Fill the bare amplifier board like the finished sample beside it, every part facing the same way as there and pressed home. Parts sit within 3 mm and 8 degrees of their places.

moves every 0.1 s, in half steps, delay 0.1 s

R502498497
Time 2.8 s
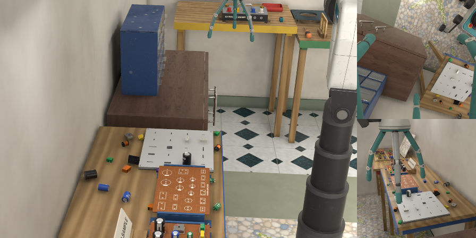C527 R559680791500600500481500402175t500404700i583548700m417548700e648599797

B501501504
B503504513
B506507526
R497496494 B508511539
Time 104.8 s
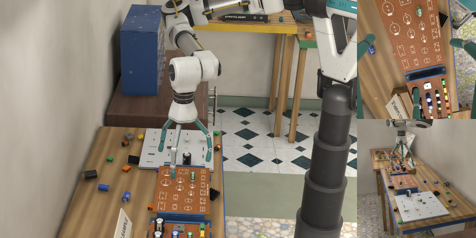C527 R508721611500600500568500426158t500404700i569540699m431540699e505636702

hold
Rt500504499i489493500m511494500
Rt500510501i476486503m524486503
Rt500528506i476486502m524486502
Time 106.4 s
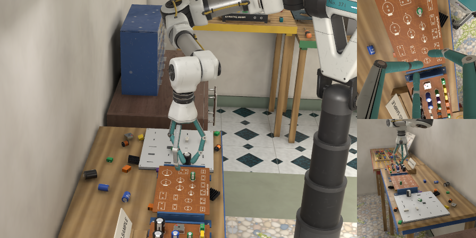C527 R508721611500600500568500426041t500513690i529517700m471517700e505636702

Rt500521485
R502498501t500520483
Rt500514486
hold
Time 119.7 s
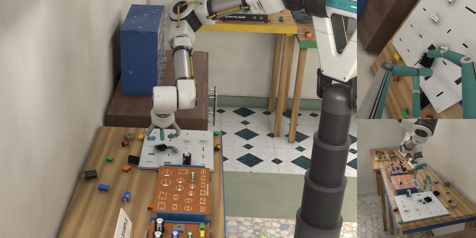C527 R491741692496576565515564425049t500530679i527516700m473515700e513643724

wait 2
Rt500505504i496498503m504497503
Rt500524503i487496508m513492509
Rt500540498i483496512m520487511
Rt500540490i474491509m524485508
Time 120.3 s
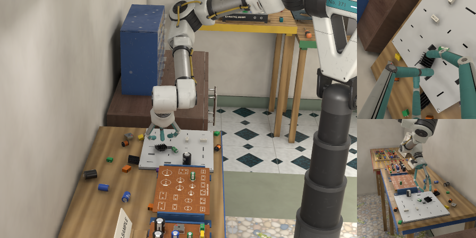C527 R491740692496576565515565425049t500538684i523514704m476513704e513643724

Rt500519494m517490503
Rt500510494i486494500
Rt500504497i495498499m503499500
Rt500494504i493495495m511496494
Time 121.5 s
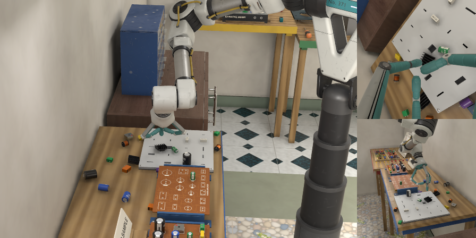C527 R491740692496576565515565425010t500506699i513508651m488507651e513643724

Re503508502
Re511520509
Re516530512
Re521538512
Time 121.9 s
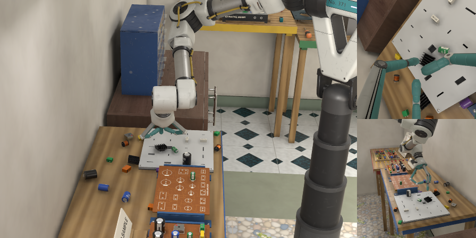C527 R491740692497576565516565425009t500500699i514508646m486508646e514644724

Re524542511
Re526544510
R504494500498500499500e523532516
R506484501489502499500e516506528
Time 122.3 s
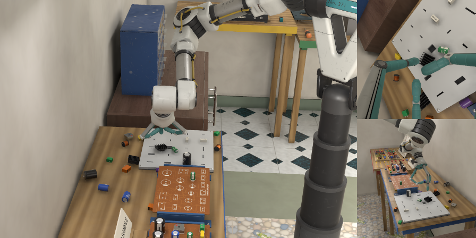C527 R491740692497576565515565425009t500500699i514508646m486508646e518651726

R507478499479504497500
R511474501465508494500
R517476503453510490500
R522478501442512488500
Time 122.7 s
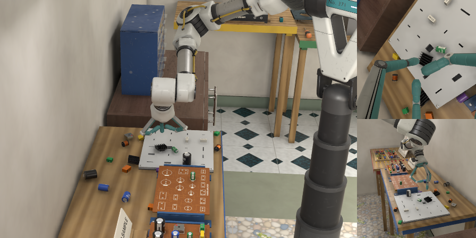C527 R492738691499582557515556419009t500500699i514508646m486508646e520649733

R528482500436514487500
R531486497434516483500
R532490495434516483500
R533496494433516480500
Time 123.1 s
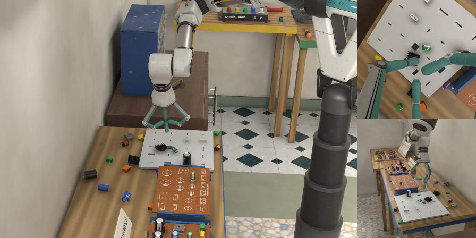C527 R497737689509596525511524403009t500500699i514508646m486508646e524632750

R533502494433516480500
R533506494432516478500
R532512495434518479500
R530518496435518477500
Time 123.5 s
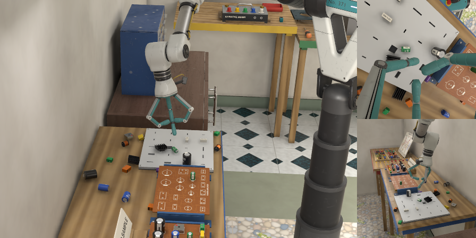C527 R504737686522596485503484401009t500500699i514508646m486508646e528613759

R527524497435518477500
R528530495436516475500
R526532491438514476500
R520530489443512479500
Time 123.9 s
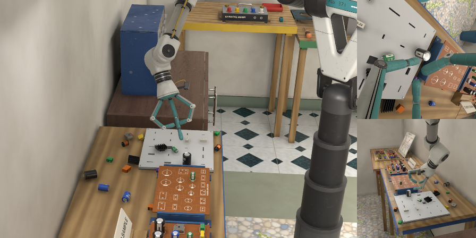C527 R509741683531580449489450414009t500500699i514508646m486508646e530611760

R516524488451510481500
R513520489462506486500e506586490
R511516493474504490500e514578496
R510524494483502493500e519572499
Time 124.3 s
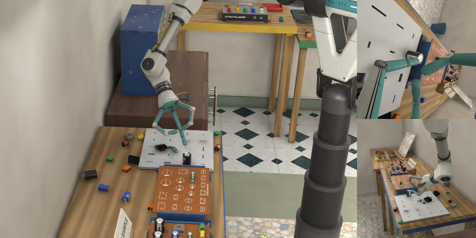C527 R512745680536558427477429433009t500500699i514508646m486508646e528624757

R508534491490502497500
R508538486
R505530487
R505518491e511532497
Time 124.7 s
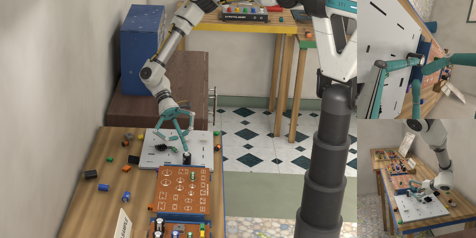C527 R513750678536551422474425439009t500500699i514508646m486508646e531635757

hold
hold
hold
hold
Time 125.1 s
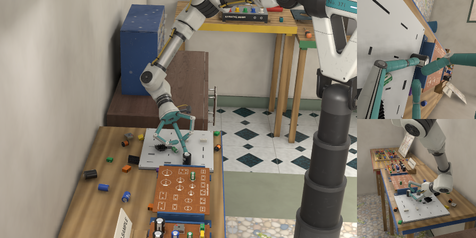C527 R513752677536551422474425439009t500500699i514508646m486508646e532638757

R503496495
R503496490
R505496487e505516498
R506498485e509516500
R506498485e509518500
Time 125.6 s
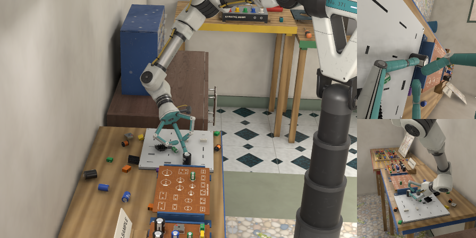C527 R513752676536551422474425439009t500500699i514508646m486508646e532638757

R506498485e510514503
R504496484e510514503
R503496483
Rt500503500
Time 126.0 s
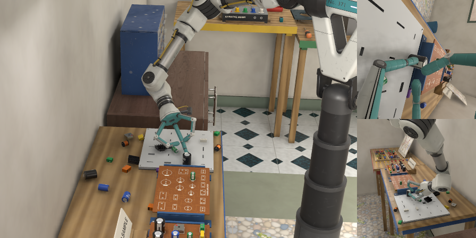C527 R514752675537551422474425439010t500498700i514508646m486508646e533639758

Rt500504499
R498498487t500506499
R498498487t500508498
Rt500509498
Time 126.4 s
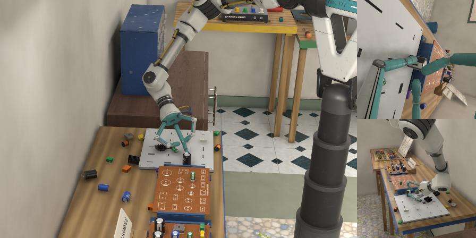C527 R515752674537551422474425439012t500495701i514508646m486508646e534640758

Rt500509497
Rt500510497
Rt500511496
Rt500511496
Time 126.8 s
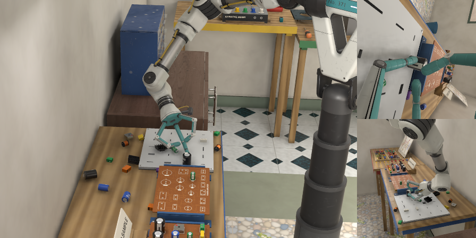C527 R515753674537551423474426438011t500496701i514508646m486508646e534640758

Rt500512496
Rt500512496
Rt500513496
Rt500513495
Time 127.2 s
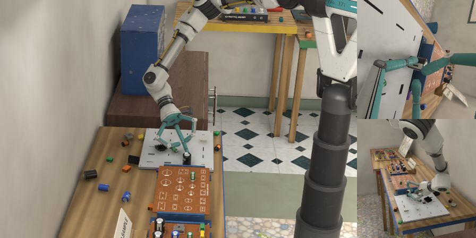C527 R515753674537551423474426438011t500497701i514508646m486508646e534640758

hold
Rt500513495
Rt500513495
hold
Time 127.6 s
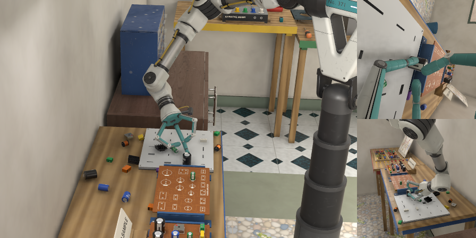C527 R515753675537551423474426438010t500499700i514508646m486508646e534640758

Rt500513495
hold
Rt500513495
hold
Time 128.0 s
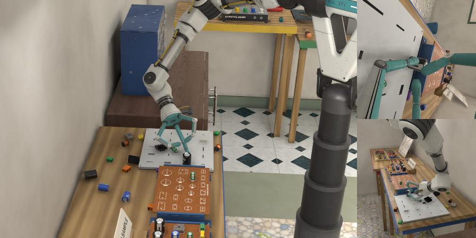C527 R515753675537551423474426438009t500499700i514508646m486508646e534640758

hold
hold
hold
hold
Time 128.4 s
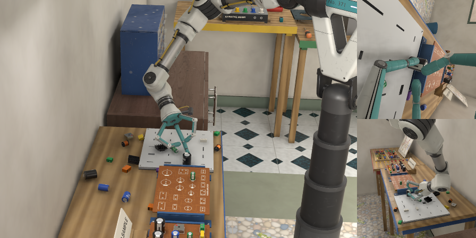C527 R515753675537551423474426438009t500500699i514508646m486508646e534640758

hold
hold
hold
hold
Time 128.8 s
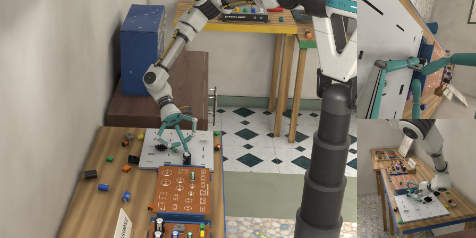C527 R515753675537551423474426438009t500500699i514508646m486508646e534640758

hold
Rt500512496
hold
hold
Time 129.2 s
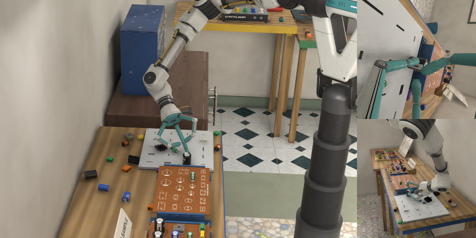C527 R515753675537551423474426438009t500500699i514508646m486508646e534640758

Rt500512496
hold
hold
hold
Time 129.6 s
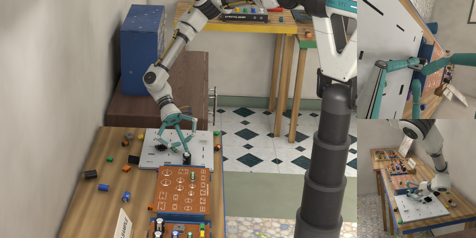C527 R515753675537551423474426438009t500501700i514508646m486508646e534640758

hold
hold
Rt500511496
hold
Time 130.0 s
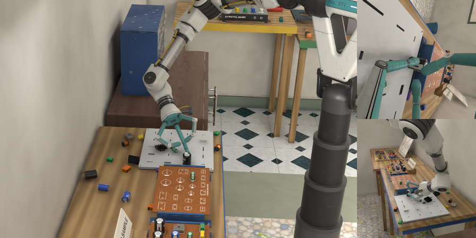C527 R515753675537551423474426438009t500501700i514508646m486508646e534640758

hold
R493494480
R494494478
R493494475e510520499
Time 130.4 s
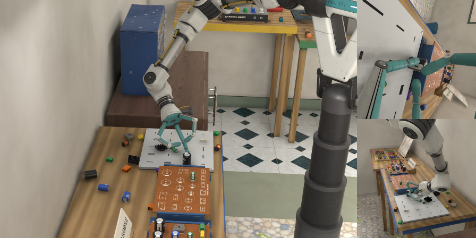C527 R515753675537551423474426438009t500501700i514508646m486508646e534640758

R492494473e512522500
R493494471t500511496
R492496470t500511496
hold
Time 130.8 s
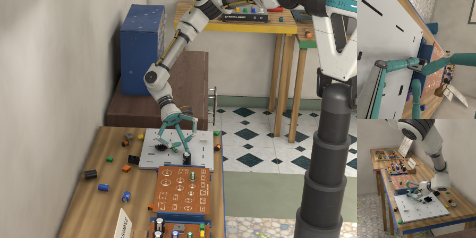C527 R516752674538552423474426438009t500500700i514508646m486508646e535640758

hold
hold
hold
Rt500513495
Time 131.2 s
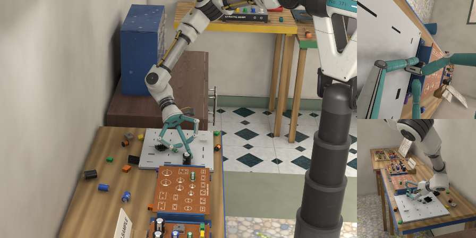C527 R517753672538551423474426438010t500499701i514508646m486508646e535641758

hold
Rt500514494
hold
hold
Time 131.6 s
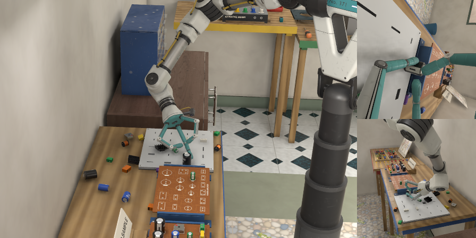C527 R517753672538551423474426438009t500499700i514508646m486508646e535642758

Rt500514494
hold
Rt500514494
hold
hold
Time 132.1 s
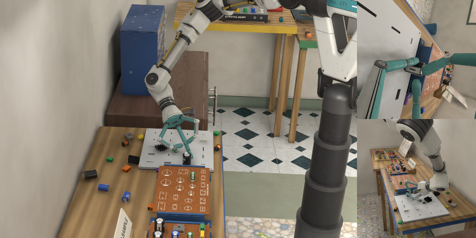C527 R517753672538551423474426438009t500499700i514508646m486508646e535642758

Rt500515494
hold
hold
hold
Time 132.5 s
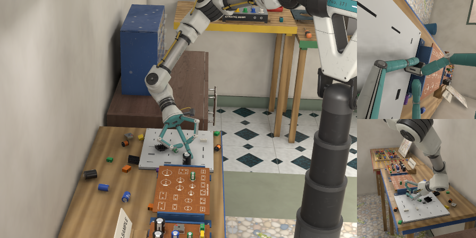C527 R517753672538551423474426438009t500499700i514508646m486508646e535642758

hold
hold
hold
hold
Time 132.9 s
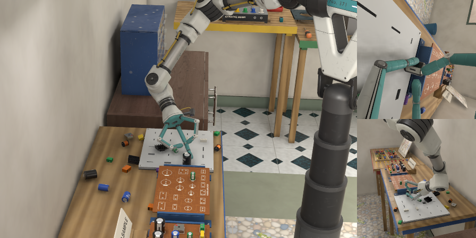C527 R517753672538551423474426438009t500499700i514508646m486508646e535642758

hold
Rt500515493
Rt500516493
hold
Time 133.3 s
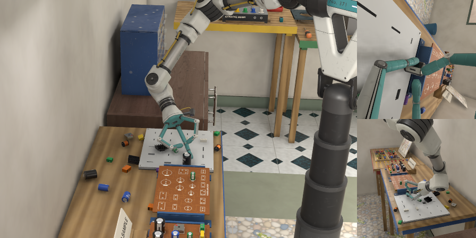C527 R517753672538551423474426438009t500499700i514508646m486508646e535642758

hold
hold
hold
hold
